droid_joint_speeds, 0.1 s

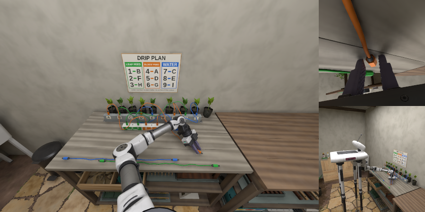R joints -34 67 88 92 -111 -80 -105, 662 -247 817, -44 -55 -71, 78 -62 0, 24. Torso joints 626. Base. Head 0 34. Camera 258 0 1436, 83 0 -57, 0 -100 0

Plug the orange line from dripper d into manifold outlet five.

[0.00, 0.00, 0.00, 0.00, 0.00, 0.00, 0.00, 1.00, 0.000, 0.000, 0.000, 0.00, 0.00, 0.00]
